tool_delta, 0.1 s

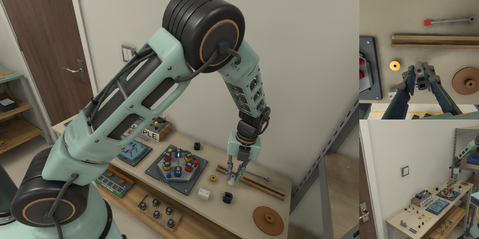R 235 560 464, 0 100 0, 97 0 -24, 20. Base. Camera 1467, 3 56 83, 100 -6 0

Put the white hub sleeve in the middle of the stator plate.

R506465447500500487494
